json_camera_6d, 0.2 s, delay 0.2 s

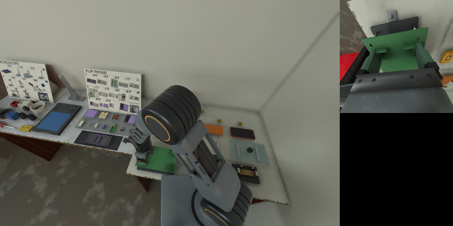R -130 226 718, 1 64 77, 18 -76 63, 83. Base. Camera 1583, 0 -64 -77
{"arm": {"position": [-0.130, 0.226, 0.718], "rotation": [-0.984, -0.133, 0.117, 0.177, -0.760, 0.626], "gripper": 0.083}, "base": [0.000, 0.000, 0.000]}

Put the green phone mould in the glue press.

{"arm": {"position": [-0.133, 0.231, 0.726], "rotation": [-0.986, -0.127, 0.111, 0.168, -0.761, 0.626], "gripper": 0.072}, "base": [0.000, 0.000, 0.000]}
